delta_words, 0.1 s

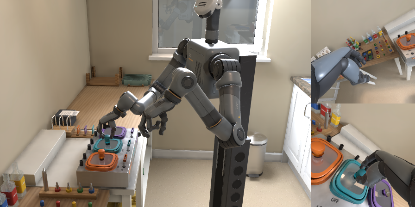R -238 755 1482, -1 100 0, -99 -1 11, 23, tips 20 27 124, 25 67 125, 6 66 124, -13 42 58. L -2 527 1066, 0 100 1, 96 0 27, 36, tips 17 -20 124, 26 -73 124, 6 -73 124, -13 -40 67. Base. Camera 1767, 0 36 93, 100 -1 0

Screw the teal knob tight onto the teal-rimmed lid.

R near 1 tipaway 0 close 15t498504500i500497500m500498499r500500500 L near 1 open 1t500500500i500500500m500499500r500500500 B500500500
